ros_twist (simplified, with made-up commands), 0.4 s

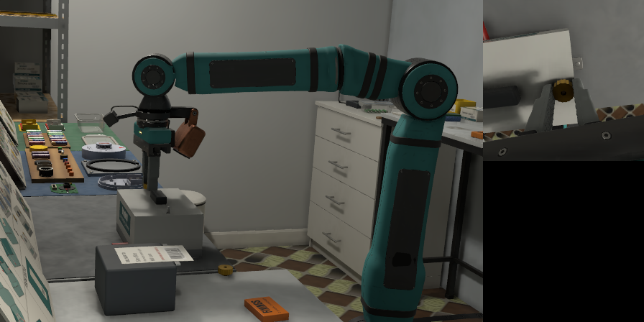R 558 -78 104, 0 0 -100, 20 -98 0, 24. Base. Camera 708 1407 465, -22 -95 -20, -98 21 6

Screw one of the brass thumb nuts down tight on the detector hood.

twist: {linear: {x: 0.001, y: -0.001, z: -0.001}, angular: {x: 0.00, y: 0.00, z: -0.07}}
gripper: {position: 0.019}
cmd_vel: {linear: {x: 0.000, y: 0.000}, angular: {z: 0.000}}
